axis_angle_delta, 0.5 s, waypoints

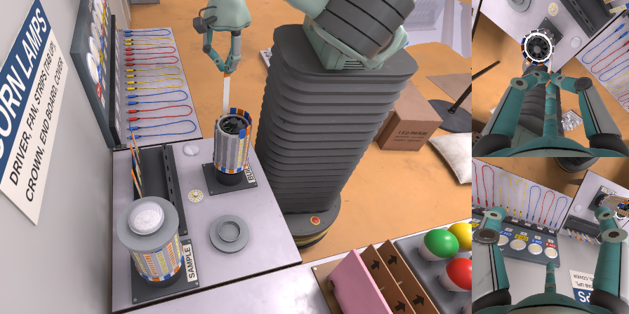R 522 -22 1239, 0 0 -100, 0 100 0, 142, tips 0 -82 147, 71 41 147, -71 41 147. L 398 253 1115, -2 5 -100, 99 -13 -3, 0, tips 0 7 145, 8 -5 146, -6 -2 145. Base. Camera 450 822 1449, -11 -66 -75, -99 9 7

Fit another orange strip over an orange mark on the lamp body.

right position: 0.0 0.0 0.0; rotation: 0.78 -0.57 -0.24 0.1
left position: 0.0 0.0 -8.3; gripper: 0.5; thumb: 0.0 -1.2 -0.7; index: -1.9 1.1 -1.4; middle: 1.7 0.9 -1.2
base: 0.0 0.0 0.0
